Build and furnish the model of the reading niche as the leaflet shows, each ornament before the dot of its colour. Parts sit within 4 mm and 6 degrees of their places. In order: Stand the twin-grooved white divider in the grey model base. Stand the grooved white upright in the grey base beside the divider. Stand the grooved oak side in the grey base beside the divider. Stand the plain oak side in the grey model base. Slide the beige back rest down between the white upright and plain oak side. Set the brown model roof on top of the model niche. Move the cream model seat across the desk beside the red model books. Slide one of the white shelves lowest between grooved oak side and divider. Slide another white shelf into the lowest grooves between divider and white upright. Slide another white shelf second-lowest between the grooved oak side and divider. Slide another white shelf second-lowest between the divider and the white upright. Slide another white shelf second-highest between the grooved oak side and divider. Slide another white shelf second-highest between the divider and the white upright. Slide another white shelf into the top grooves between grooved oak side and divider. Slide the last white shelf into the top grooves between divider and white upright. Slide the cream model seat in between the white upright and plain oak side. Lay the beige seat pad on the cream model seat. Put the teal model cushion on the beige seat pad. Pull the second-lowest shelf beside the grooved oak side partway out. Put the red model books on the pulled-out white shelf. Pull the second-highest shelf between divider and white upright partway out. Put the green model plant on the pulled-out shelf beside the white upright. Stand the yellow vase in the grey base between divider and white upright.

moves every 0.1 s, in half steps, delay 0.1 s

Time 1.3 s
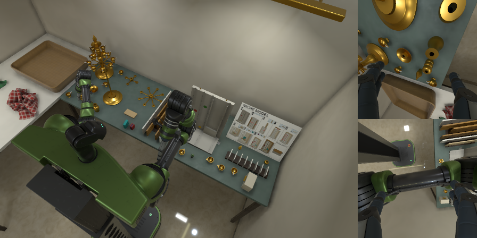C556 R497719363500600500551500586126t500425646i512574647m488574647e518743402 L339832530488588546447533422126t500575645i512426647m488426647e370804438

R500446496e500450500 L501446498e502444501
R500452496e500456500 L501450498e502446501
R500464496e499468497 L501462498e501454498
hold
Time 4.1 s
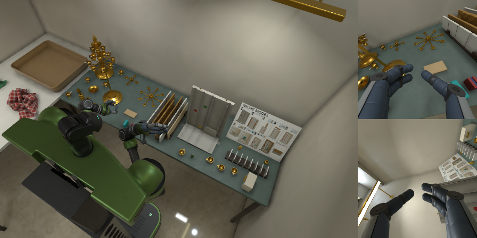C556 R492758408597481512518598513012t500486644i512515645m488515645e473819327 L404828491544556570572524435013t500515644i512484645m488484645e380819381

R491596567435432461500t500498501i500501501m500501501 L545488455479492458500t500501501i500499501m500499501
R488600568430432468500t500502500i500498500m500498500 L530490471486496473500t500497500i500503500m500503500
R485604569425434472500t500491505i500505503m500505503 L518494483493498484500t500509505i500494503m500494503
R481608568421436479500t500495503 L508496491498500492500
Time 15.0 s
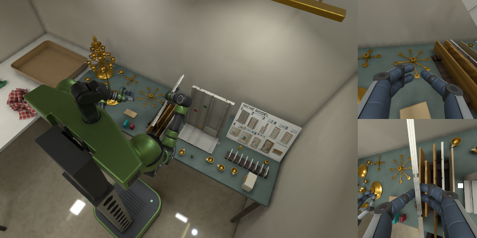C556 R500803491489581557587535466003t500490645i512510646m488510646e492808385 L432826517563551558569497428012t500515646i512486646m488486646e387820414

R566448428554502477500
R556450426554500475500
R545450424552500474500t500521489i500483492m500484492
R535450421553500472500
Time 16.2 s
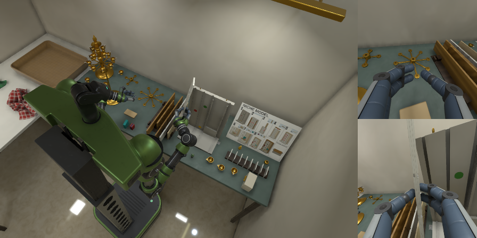C556 R523788458524514596596513474003t500490645i512510646m488510646e474820345 L432826517563551558569497428012t500515646i512486646m488486646e387820414

R574594454508546476500
R563592464501538479500
R548582476498530485500
R531560489499518490500
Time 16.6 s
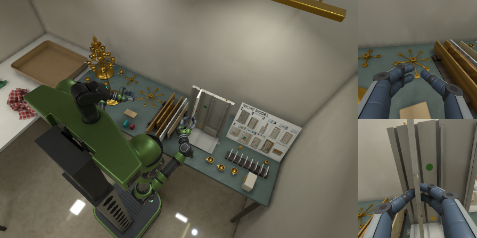C556 R535802452548505588588503452003t500490645i512510646m488510646e464819336 L432826517563552558569497428012t500515646i512486646m488486646e387820414

R517538496499510494500
R506520499
hold
R499502497
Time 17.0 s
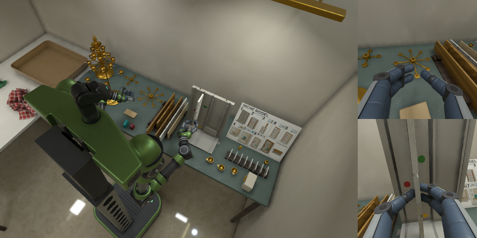C556 R539809451553503585585500447003t500490645i512510646m488510646e463818334 L432826517563552558569497428012t500515646i512486646m488486646e387820414

hold
hold
R506502509504502505500
R513506517506504509500
R512508515
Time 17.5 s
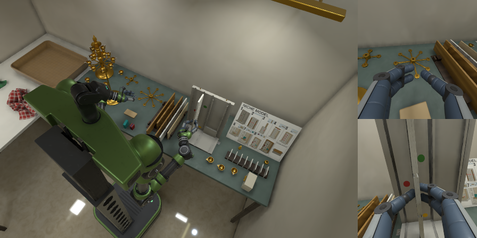C556 R540809452554503584584502446003t500490645i512510646m488510646e464819335 L432826517563551558569497428012t500515646i512486646m488486646e387820414

R508510503
R504506490
R502504482
R501502479502500501500
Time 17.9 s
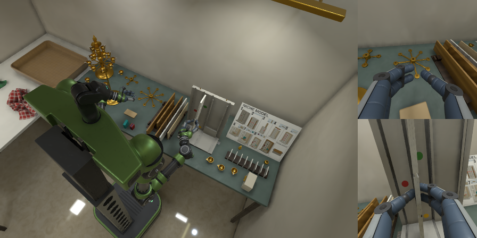C556 R541811452555504584584504445003t500490645i512510646m488510646e464819335 L432826517563552558569497428012t500515646i512486646m488486646e387820414

R500502481
R498502485500500500500
R495502490499502497500
R489500495499500494500
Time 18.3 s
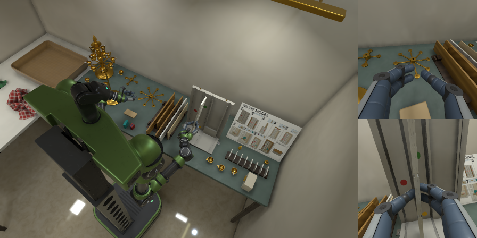C556 R541811450555504584584505445003t500490645i512510646m488510646e463818335 L432826517563552558569497428012t500515646i512486646m488486646e387820414

R486500500500500493500
R482500506500500493500
R485500512500500493500
R494502520503500492500
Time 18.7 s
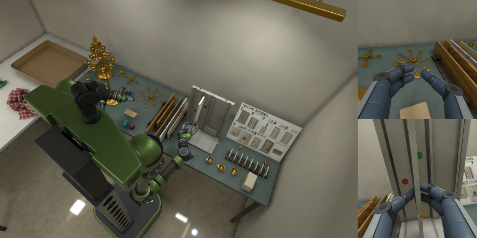C556 R538812450555502584584501445003t500490645i512510646m488510646e462818333 L432826517563552558569497428012t500515646i512486646m488486646e387820414

R507504526508500491500
R511504524509500494500t500520490
R508502517508500495500
R505500508
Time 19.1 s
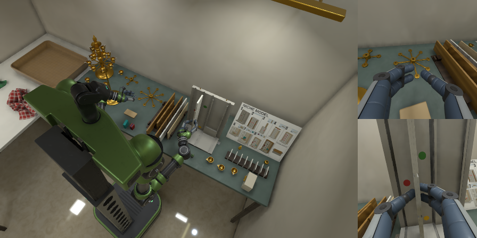C556 R540813455555497583584500445003t500490645i512510646m488510646e465819335 L432826517563552558569497428012t500515646i512486646m488486646e387820414

hold
R500498500
hold
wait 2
R503498507503500499500
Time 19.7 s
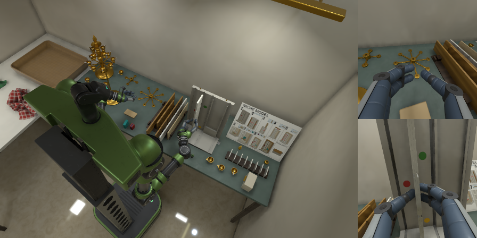C556 R540813455555496583584500445003t500490645i512510646m488510646e465819336 L432826517563552558569497428012t500515646i512486646m488486646e387820414

R508498514
R510498518
R510498518501500498500
R510498518
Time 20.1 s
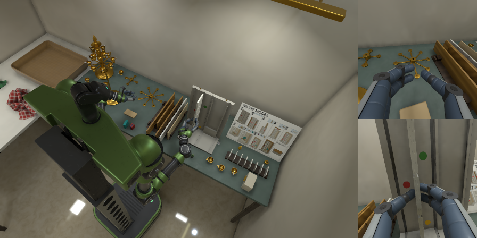C556 R541813457555495583584500445003t500490645i512510646m488510646e467819337 L432826517563552558569497428012t500515646i512486646m488486646e387820414

R509498515
R508498514499500502500
R507498511496500502500
R506498509
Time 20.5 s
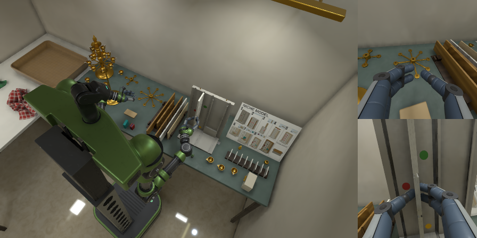C556 R543813461555495583584500445003t500490645i512510646m488510646e469819340 L432826517563552558569497428012t500515646i512486646m488486646e387820414

R503500507
R502502504
hold
hold
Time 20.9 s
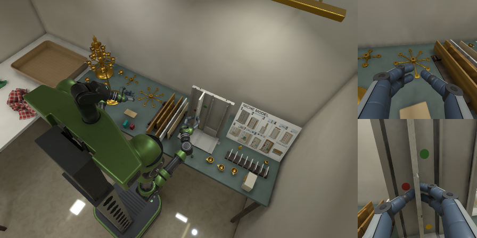C556 R543813461555496584584500445003t500490645i512510646m488510645e470819341 L432826517563551558569498428012t500515646i512486646m488486646e387820414

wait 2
R502500501t500515493i500486494m500488495
R503500499t500505498i500495498m500496498
Rt500499500i500501500m500501500
R501500498t500498500i500502500m500502500
R502500497t500497500i500503500m500503500
R500500493t500496500i500504500m500504500
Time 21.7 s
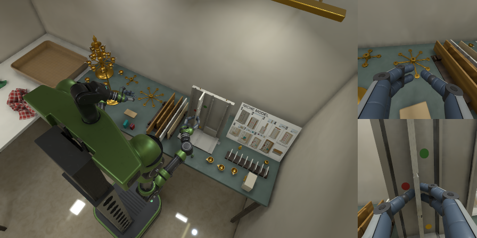C556 R543813462555496584584500445007t500488645i512512646m488512646e470819341 L432826517563551558569497428012t500515646i512486646m488486646e387820414

R493498481t500492500i500507500m500507500
R487498468m500506501
R480498457
R476498452
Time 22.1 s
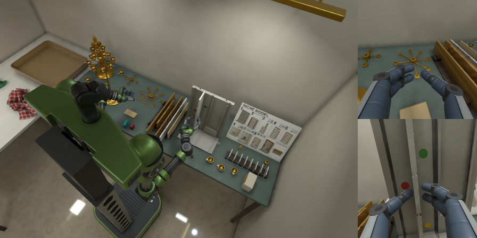C556 R542813459555497583584500445021t500480645i512518646m488518646e467819338 L432826517563552558569497428012t500515646i512486646m488486646e387820414

R479498461
R485498474
hold
R495500492
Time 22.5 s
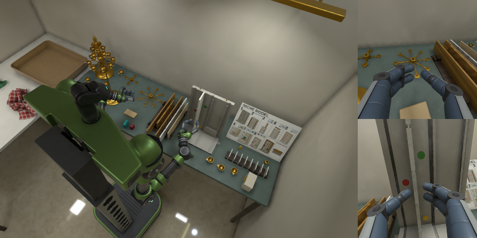C556 R540813453555496583584500445023t500479645i512519646m488519646e464819335 L432826517563551558569497428012t500515646i512486646m488486646e387820414

hold
hold
hold
hold
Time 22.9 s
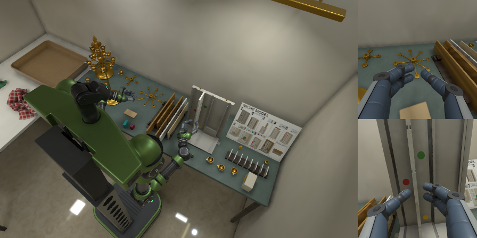C556 R539813452555496583584500445023t500479645i512519646m488519647e463818334 L432826517563552558569497428012t500515646i512486646m488486646e387820414

hold
hold
hold
R500500500
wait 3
R486504500490498505500t500503500i500496500m500496500
R471510501478498512500
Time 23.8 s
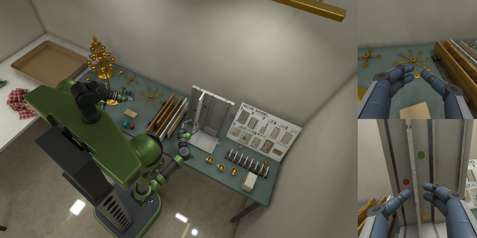C556 R539813453555496583584500445023t500479645i512519646m488519647e463819334 L432826517563552558569497428012t500515646i512486646m488486646e387820414

R453518508461498521500t500504500i500496500m500496500
R443524516448498526500t500501500i500501500m500499500
R439528530440498531500t500503499i500497499m500497499
R443532542436500535500t500502500i500499500m500499500
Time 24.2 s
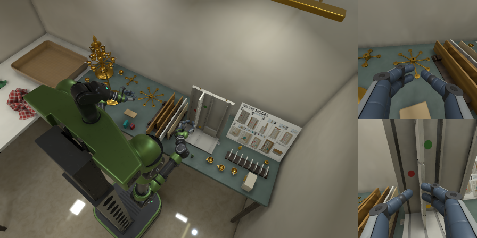C556 R531817455552521583585497447016t500483645i512516646m488515647e465819333 L432826517563551558569498428012t500515646i512486646m488486646e387820414

R449536555433502536500t500503499i500497499m500497499
R454538563431502535500t500507498i500494498m500494498
R454538566431502535500t500500501i500500501m500501501
R452540565431504535500t500501500i500499500m500499500
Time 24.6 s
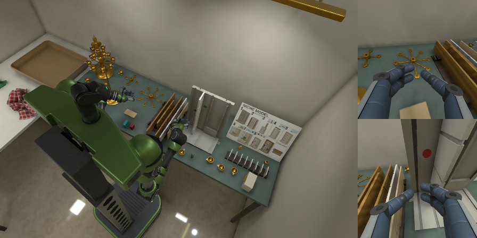C556 R523824464545559567586494449007t500487644i512512645m488511645e476819349 L432826517563552558569498428012t500515646i512486646m488486646e387820414

R449538563433504536500t500497502i500503501m500503501
R447538559431504535500t500498501
R446532556431502535500i500502501
R447530554432502533500
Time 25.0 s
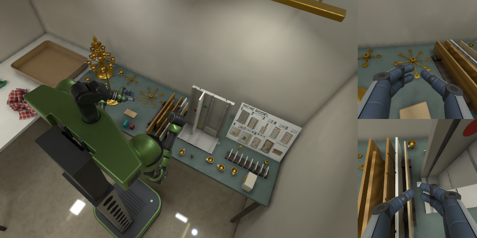C556 R514832474531587537586491450011t500485645i512514646m488513646e484815373 L432826517563552558569498428012t500515646i512486646m488486646e387820414

R450536549439502530500
R457546542448504526500
R470554526465502518500
R486558510
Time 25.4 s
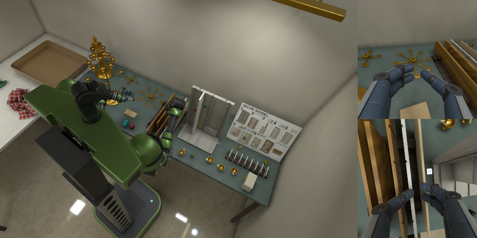C556 R506839481516599505587488452012t500485645i512515647m488514646e488805392 L432826517563552558569497428012t500515646i512486646m488486646e387820414

R496554500
R499544497
R499530497
R501520498m500501501
